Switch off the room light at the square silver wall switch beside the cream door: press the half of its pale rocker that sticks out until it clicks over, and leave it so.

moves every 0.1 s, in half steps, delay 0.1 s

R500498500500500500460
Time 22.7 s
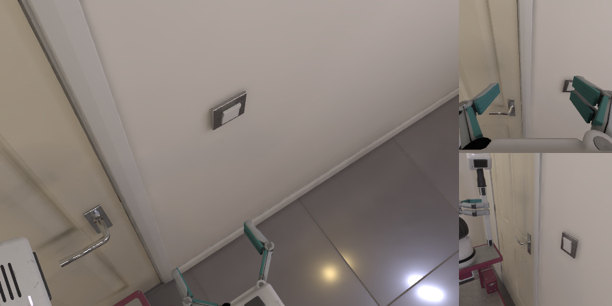C564 R499680300446507584584496554120e466630213

R503504512498500499460
R511514531494500498460
R519526553490502497460
R526534571487502494460
R527540582485502493460
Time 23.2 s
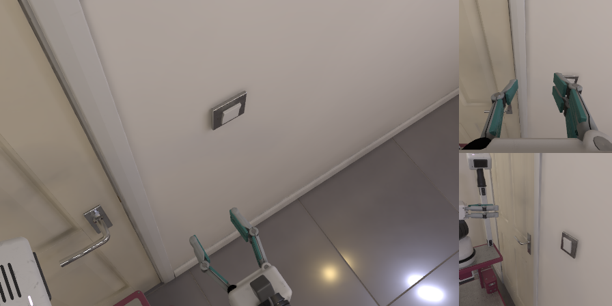C564 R503686311447514583584498554048e471627226

R528542583485502493460
R528546583485504493474
R527546582487504494500
R527546582488504493500
R527546582488504493500
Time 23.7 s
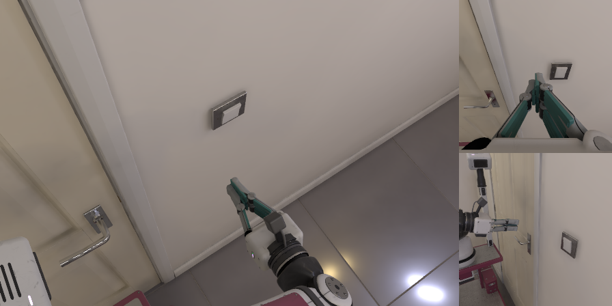C564 R511701336450530581585500553000e480628252

R527546582488504493500
R525548581489504494500
R523546581491504493500
R518546583491504493500e507530582
R511538577492502494500
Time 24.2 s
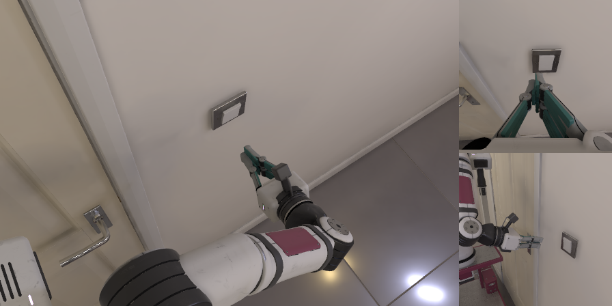C564 R517713356453540579586501551000e485635275

R501530570494502495500
R496518553
R493508538500502497500
R494500521
hold
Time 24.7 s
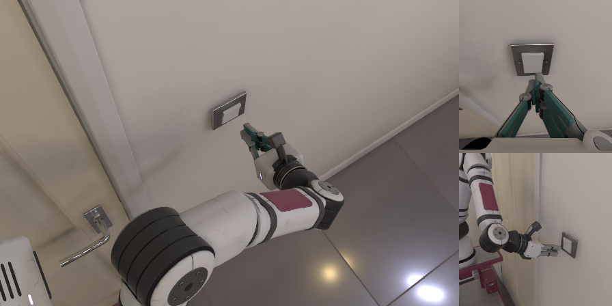C564 R516719370454544577586500551000e485639285

hold
R500496497
hold
hold
R498494496
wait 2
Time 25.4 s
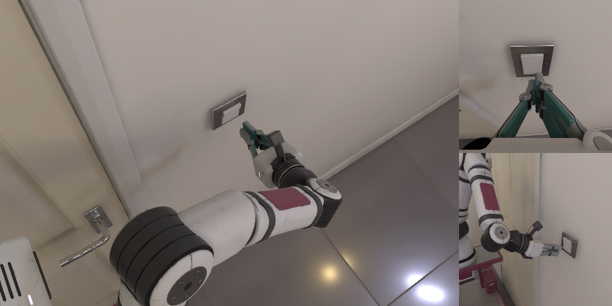C564 R516719370455544578586500550000e484639284

R501496498
hold
R496496499
R481494508
R472490516
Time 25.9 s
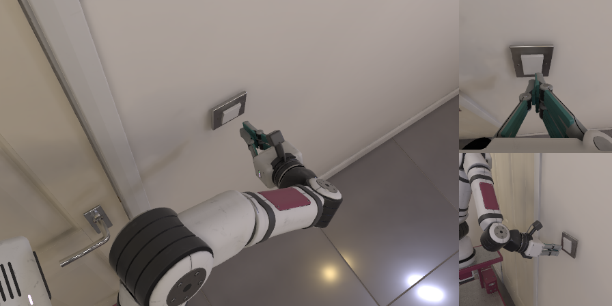C564 R516718370455544578586500550000e484638284

R475490516
R484494513
R489496511
R490496510
R491496508
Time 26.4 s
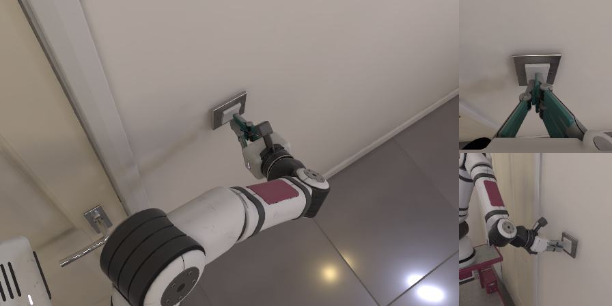C564 R510718375455544578586500550000e482638284

R494496508
R493498509
R491498511
hold
hold
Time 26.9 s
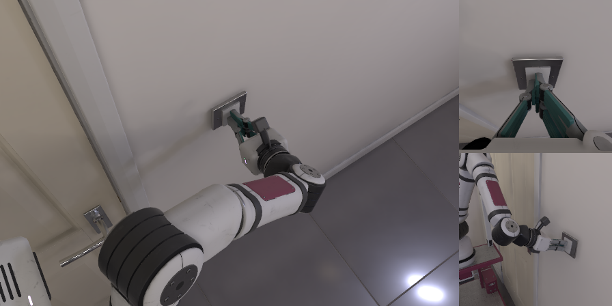C564 R510717376455544578586500550000e482638284

R507498488
R519496469498500499540e502498494
R537492443498500499540
R547490427500500500540
R550486427500500500540
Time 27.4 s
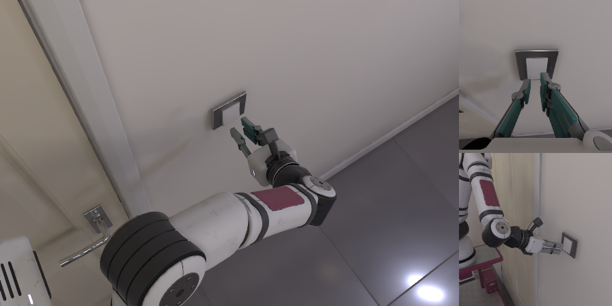C564 R518716364455544578587500550044e484637281

R541484435499500502540
R531484451500500500540
R523486465500498500540
R512492481500498500528
R502496494500500500500
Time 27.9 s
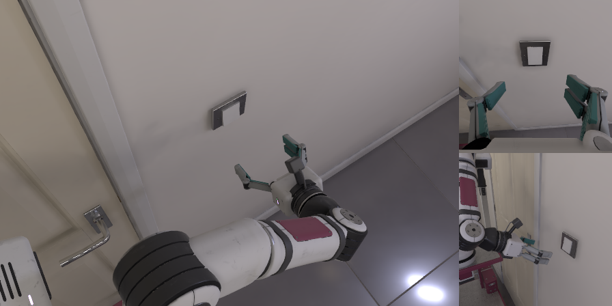C564 R525714354455544578586500550120e487636276

hold
hold
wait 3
R501496498
hold
hold
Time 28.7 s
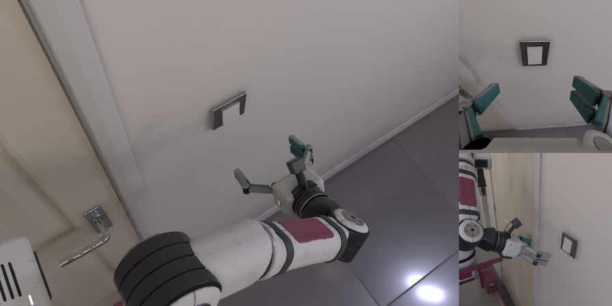C564 R525714354455544578586500550120e487636276

hold
R498498499
hold
hold
hold
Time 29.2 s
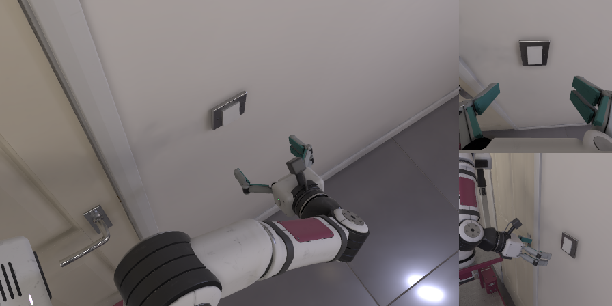C564 R524714354455544578586500550120e487636276

hold
hold
hold
hold
hold
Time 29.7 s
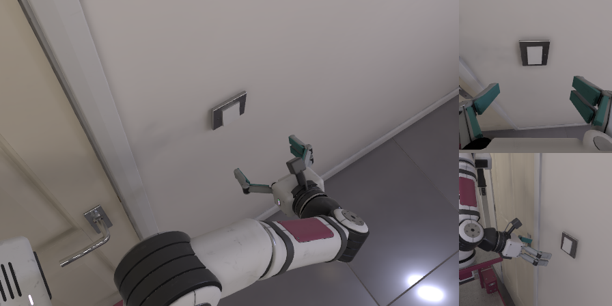C564 R524714354455544578586500550120e487636276

done
